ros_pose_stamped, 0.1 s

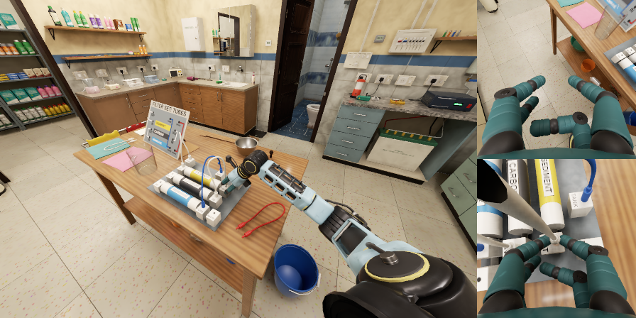R 598 -254 74, 53 23 -82, 37 -93 -2, 8, tips 18 -14 131, 19 10 130, -19 -17 113, -19 -33 131. L 540 376 312, 67 1 -74, 0 -100 -1, 32, tips 19 24 131, 19 -24 131, -19 -37 131, -19 -22 84. Base. Head -29 35. Camera 127 -44 571, 72 -39 -57, -48 -88 0
right_pose: {position: {x: 0.5976, y: -0.2540, z: 0.0740}, orientation: {x: -0.937, y: -0.177, z: -0.295, w: 0.065}}
right_gripper: {position: 0.0079}
right_thumb: {thumb_x: 0.0185, thumb_y: -0.0136, thumb_z: 0.1308}
right_index: {index_x: 0.0186, index_y: 0.0104, index_z: 0.1301}
right_middle: {middle_x: -0.0186, middle_y: -0.0170, middle_z: 0.1134}
right_ring: {ring_x: -0.0186, ring_y: -0.0333, ring_z: 0.1310}
left_pose: {position: {x: 0.5398, y: 0.3760, z: 0.3121}, orientation: {x: -0.933, y: 0.000, z: -0.359, w: 0.003}}
left_gripper: {position: 0.0321}
left_thumb: {thumb_x: 0.0189, thumb_y: 0.0244, thumb_z: 0.1309}
left_index: {index_x: 0.0186, index_y: -0.0239, index_z: 0.1312}
left_middle: {middle_x: -0.0186, middle_y: -0.0369, middle_z: 0.1311}
left_ring: {ring_x: -0.0186, ring_y: -0.0215, ring_z: 0.0844}
base: {forward: 0.0000, left: 0.0000, turn_left: 0.000}
head: {pan: -0.501, tilt: 0.611}

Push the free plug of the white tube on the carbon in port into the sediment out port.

right_pose: {position: {x: 0.5979, y: -0.2545, z: 0.0669}, orientation: {x: -0.937, y: -0.177, z: -0.294, w: 0.067}}
right_gripper: {position: 0.0000}
right_thumb: {thumb_x: 0.0185, thumb_y: 0.0107, thumb_z: 0.1187}
right_index: {index_x: 0.0186, index_y: -0.0265, index_z: 0.1029}
right_middle: {middle_x: -0.0186, middle_y: -0.0168, middle_z: 0.1137}
right_ring: {ring_x: -0.0186, ring_y: -0.0334, ring_z: 0.1310}
left_pose: {position: {x: 0.5398, y: 0.3758, z: 0.3122}, orientation: {x: -0.933, y: 0.001, z: -0.359, w: 0.004}}
left_gripper: {position: 0.0325}
left_thumb: {thumb_x: 0.0189, thumb_y: 0.0250, thumb_z: 0.1305}
left_index: {index_x: 0.0186, index_y: -0.0240, index_z: 0.1306}
left_middle: {middle_x: -0.0186, middle_y: -0.0367, middle_z: 0.1312}
left_ring: {ring_x: -0.0186, ring_y: -0.0216, ring_z: 0.0841}
head: {pan: -0.499, tilt: 0.612}
